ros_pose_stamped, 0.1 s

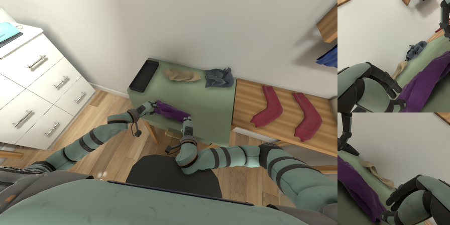R 361 -31 808, 56 6 -83, 83 -9 55, 10, tips 13 28 105, 18 51 105, 3 50 106. L 413 131 813, 39 -37 -85, -74 43 -52, 11, tips 13 -27 104, 18 -51 105, 4 -51 105. Base. Camera 135 11 1332, 46 8 -88, 13 -99 -2
right_pose: {position: {x: 0.3607, y: -0.0311, z: 0.8079}, orientation: {x: 0.700, y: 0.651, z: 0.236, w: 0.176}}
right_gripper: {position: 0.0099}
right_thumb: {thumb_x: 0.0130, thumb_y: 0.0280, thumb_z: 0.1045}
right_index: {index_x: 0.0177, index_y: 0.0510, index_z: 0.1053}
right_middle: {middle_x: 0.0030, middle_y: 0.0500, middle_z: 0.1056}
left_pose: {position: {x: 0.4135, y: 0.1305, z: 0.8132}, orientation: {x: -0.465, y: 0.841, z: -0.266, w: 0.083}}
left_gripper: {position: 0.0114}
left_thumb: {thumb_x: 0.0127, thumb_y: -0.0272, thumb_z: 0.1042}
left_index: {index_x: 0.0179, index_y: -0.0511, index_z: 0.1052}
left_middle: {middle_x: 0.0035, middle_y: -0.0513, middle_z: 0.1050}
base: {forward: 0.0000, left: 0.0000, turn_left: 0.000}

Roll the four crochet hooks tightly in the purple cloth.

right_pose: {position: {x: 0.3646, y: -0.0321, z: 0.8142}, orientation: {x: 0.705, y: 0.653, z: 0.226, w: 0.159}}
right_gripper: {position: 0.0042}
right_thumb: {thumb_x: 0.0131, thumb_y: 0.0320, thumb_z: 0.1035}
right_index: {index_x: 0.0177, index_y: 0.0478, index_z: 0.1052}
right_middle: {middle_x: 0.0040, middle_y: 0.0480, middle_z: 0.1046}
left_pose: {position: {x: 0.4219, y: 0.1146, z: 0.8269}, orientation: {x: -0.477, y: 0.848, z: -0.224, w: 0.059}}
left_gripper: {position: 0.0088}
left_thumb: {thumb_x: 0.0127, thumb_y: -0.0282, thumb_z: 0.1042}
left_index: {index_x: 0.0179, index_y: -0.0501, index_z: 0.1052}
left_middle: {middle_x: 0.0035, middle_y: -0.0523, middle_z: 0.1050}
